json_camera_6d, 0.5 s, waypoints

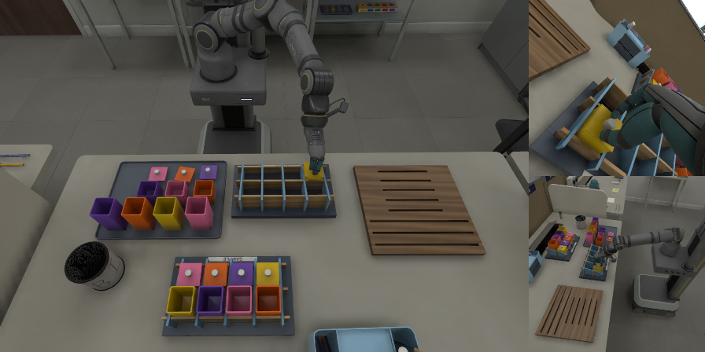R 134 -26 745, 2 57 82, -5 82 -57, 13, tips 13 22 104, 13 57 106, 5 38 54. Base. Camera 694, -1 -55 -83
{"arm": {"position": [0.134, -0.026, 0.745], "rotation": [0.999, 0.034, -0.042, -0.052, 0.818, -0.572], "gripper": 0.013, "thumb": [0.013, 0.022, 0.104], "index": [0.013, 0.057, 0.106], "middle": [0.005, 0.038, 0.054]}, "base": [0.000, 0.000, 0.000]}

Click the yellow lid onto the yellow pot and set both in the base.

{"arm": {"position": [0.127, -0.040, 0.725], "rotation": [0.998, 0.029, -0.051, -0.053, 0.817, -0.574], "gripper": 0.014, "thumb": [0.013, 0.021, 0.104], "index": [0.012, 0.058, 0.106], "middle": [0.005, 0.036, 0.061]}, "base": [0.000, 0.000, 0.000]}
